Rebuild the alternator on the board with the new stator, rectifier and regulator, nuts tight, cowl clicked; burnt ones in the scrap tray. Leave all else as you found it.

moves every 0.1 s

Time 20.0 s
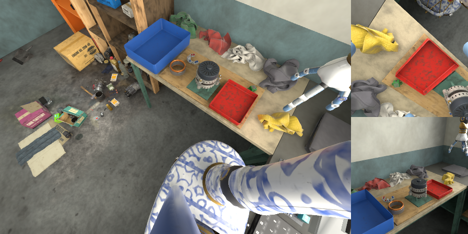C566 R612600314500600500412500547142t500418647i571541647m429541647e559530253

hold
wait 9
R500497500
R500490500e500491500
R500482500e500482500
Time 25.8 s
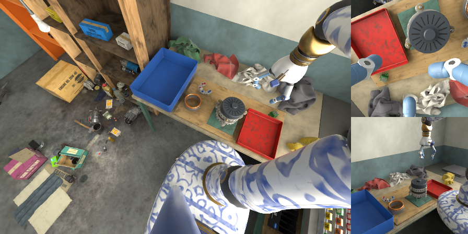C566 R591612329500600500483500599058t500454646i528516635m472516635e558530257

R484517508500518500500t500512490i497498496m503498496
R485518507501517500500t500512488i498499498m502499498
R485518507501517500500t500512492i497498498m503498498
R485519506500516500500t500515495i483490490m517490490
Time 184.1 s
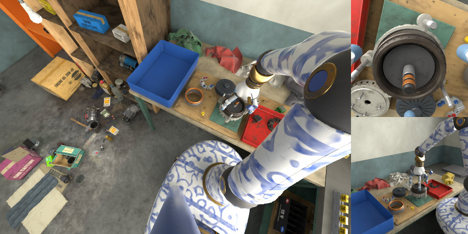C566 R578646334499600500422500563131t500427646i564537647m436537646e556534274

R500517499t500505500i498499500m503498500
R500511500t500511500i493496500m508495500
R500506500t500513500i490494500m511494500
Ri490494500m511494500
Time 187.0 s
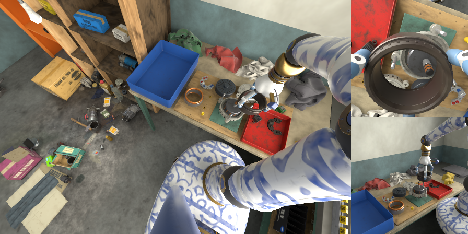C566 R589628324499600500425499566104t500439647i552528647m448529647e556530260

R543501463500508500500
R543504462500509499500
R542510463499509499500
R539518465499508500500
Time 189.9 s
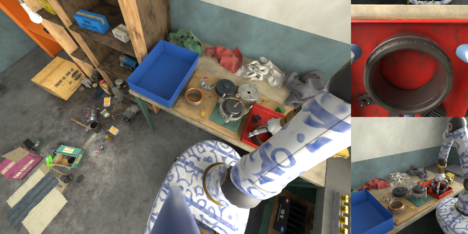C566 R617668301499600500447500585131t500426647i564536647m436537647e574540281

R500497500
R500498500
R500499500
hold
hold
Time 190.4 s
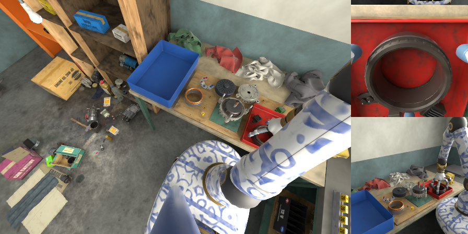C566 R617667301500600500447500585131t500426647i564536647m436537647e573539280

R500488500
R500474500
R498460501
R495452504
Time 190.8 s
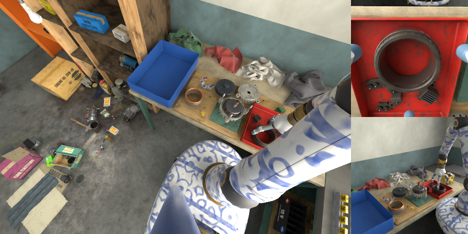C566 R616655301500600500447500585131t500426647i564536647m436537647e568535273

R485449511
R474452518
R462465526
R454480533
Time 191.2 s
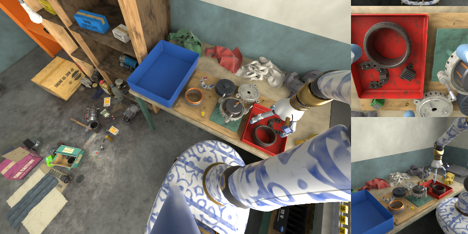C566 R604637310500600500447500585131t500426647i564536647m436537647e560530259

R449493537
R447499537
R446502537
R446502537
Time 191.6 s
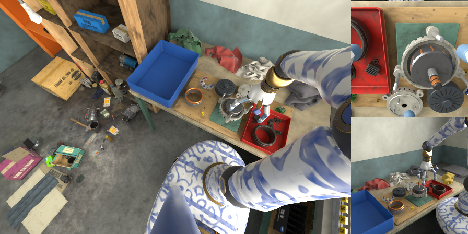C566 R582637325500600500447501585131t500426647i564536647m436537647e556530261

R446503537
R446503537
R446503537
R446503537
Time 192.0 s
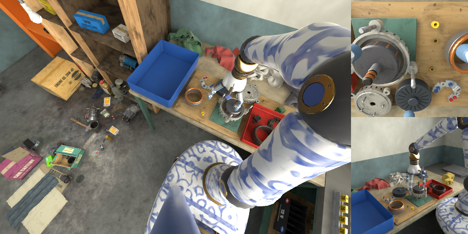C566 R560637340500600499447501585131t500426647i564536647m436537647e551533270

R446504537e480511528
R447508536
R450517534
R457528530501500500500
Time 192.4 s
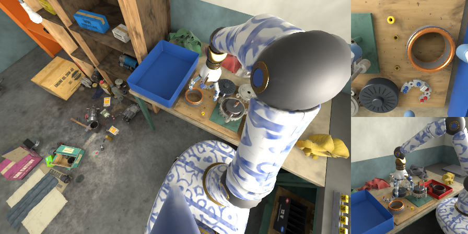C566 R539642354500600499447501585131t500426647i564536647m436537647e543538283

R468536521
R480539513
R490535506
R496528502
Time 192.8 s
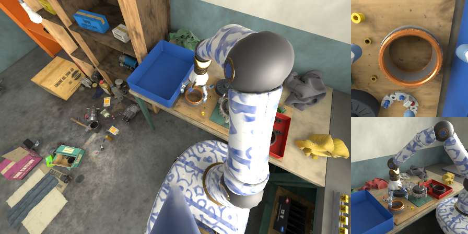C566 R531657359500600499447501585131t500426647i564536647m436537647e537546294

R499515500
R500505500
hold
hold
R498509498500499500500
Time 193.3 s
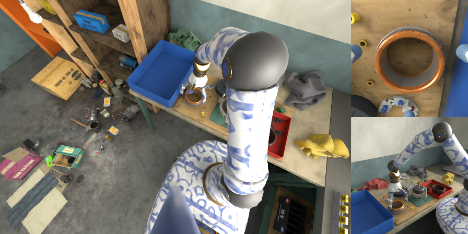C566 R531660359500600500447500585131t500426647i564536647m436537647e537547296

R497517496
R498520497
R499517499t500503500i498499500m502499500
R500512500t500509500i493496500m507496500
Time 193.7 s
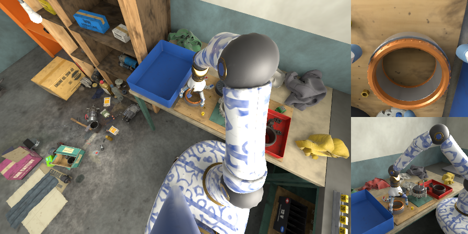C566 R530667358500600500446500584130t500427647i563536647m436537647e536550299

R500506500t500512500i490495500m510494500
Ri490495500m510495500
Rt500506500i491495500m509495500
Rt500492500i496498500m499500500
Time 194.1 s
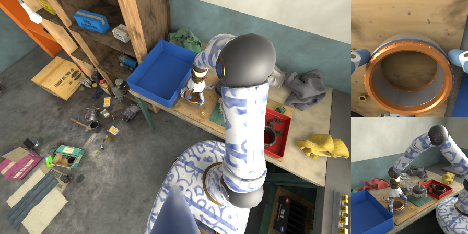C566 R530669358500600500446500584108t500437647i552530647m446531647e536550299

Rt500498501i495497501m505497501
Rt500509501i483490500m517490500
Rt500522501i472484497m529483497
Rt500522499i469483495m532482495
Rt500521500m531483496
hold
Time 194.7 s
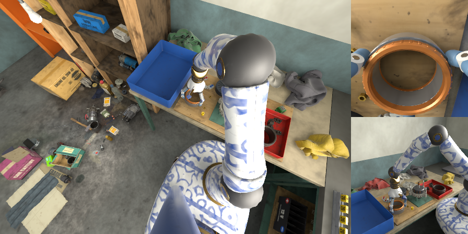C566 R530669358500600500446500584104t500437647i550528647m448529647e536550299

R501499500
R501495500
R500490500
R500484500501500501500
R500482499
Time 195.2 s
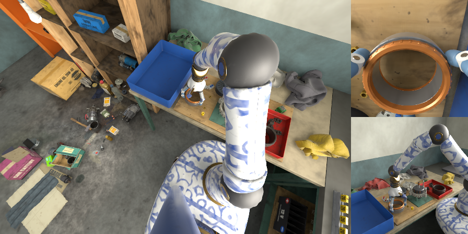C566 R530666358500600500446500584104t500437647i550528647m448529647e537549298

R500484499
R500491500
hold
hold
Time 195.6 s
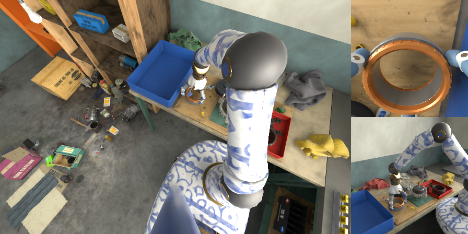C566 R530663358499600501446499584104t500437647i551528647m448529647e537547296

R500483500i470486496
R500467500
R502453499
R504448497
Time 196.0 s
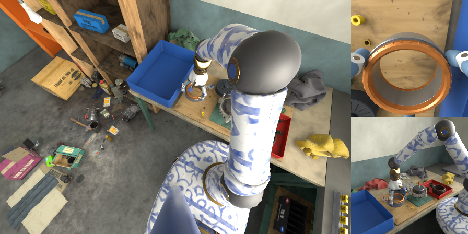C566 R530652358499600501446499584104t500437648i550528647m448529647e539543291

R512447494499500499500
R520451489
R531460484
R540470480500501500500
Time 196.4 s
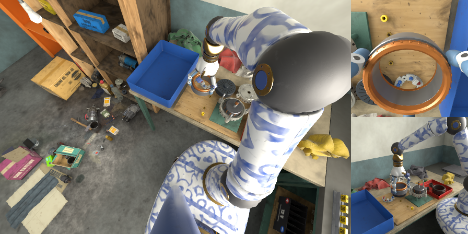C566 R539632354500600500446500584104t500437648i550528647m448529647e544537280

R545482477
R547490476
R547494475499500499500
R547495475
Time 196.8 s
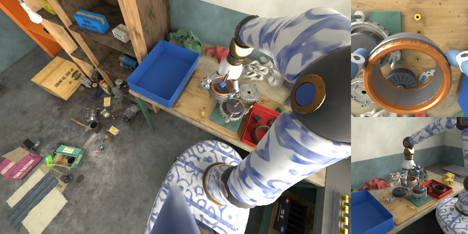C566 R558628344500600500447500585104t500437648i550528647m448529647e551533270

R544497477499501499500
R540500480
R530503484
R522504488
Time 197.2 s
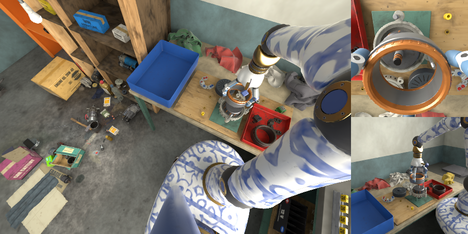C566 R575629336500600500448500585104t500437648i550528647m448529647e554531265

R511502494
hold
hold
hold
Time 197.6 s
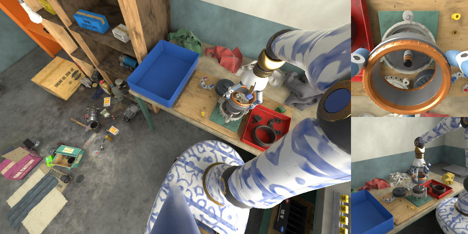C566 R578630334501600500448501585104t500437648i550528647m448529647e555531265

R500504499
R500512499
R500518499
R500519499m531484496e497503511
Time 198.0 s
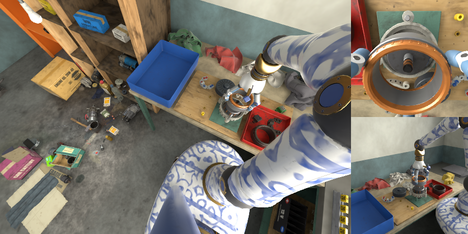C566 R578635334501600499448501585104t500437648i550528647m448529647e555532268

R500516499
R500511500
R500509499
R500510499i469486495
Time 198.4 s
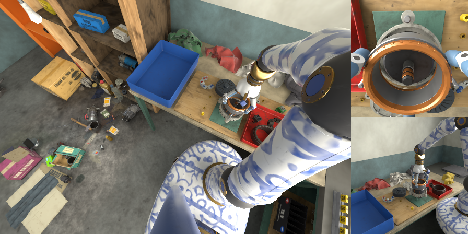C566 R578642334501600499448501585104t500437648i550528647m448529647e554533272

R500510500
R500509500
R500509499
R500510499
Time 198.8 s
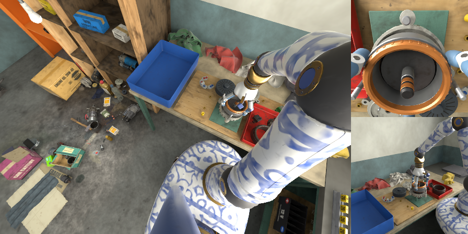C566 R578648334501600499448501585104t500437648i550528647m448529647e554534275

R500509500
R500508500
R500504499
hold
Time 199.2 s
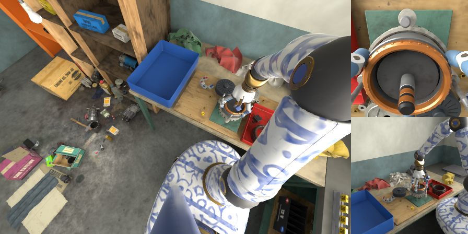C566 R578652334501600500448501585104t500437648i550528647m448529647e554535278

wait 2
R500500500t500510501i484493500m516492500
Rt500501500i500500501m500500501
R500499500t500499500i501500500m499500500
Rt500499500i501501500m499501500
Rt500498500i501501500m499501500
R500498500t500499500
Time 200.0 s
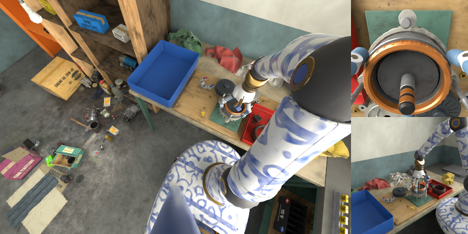C566 R578652334501600500448501585110t500434647i553530647m445531647e554535278

R500487500t500495500i506504500m495503500
R502475502500498500500t500491499i511507499m490506499
R510465509500492500500t500487499i515509499m486508499
R520464519500484500500m490506499
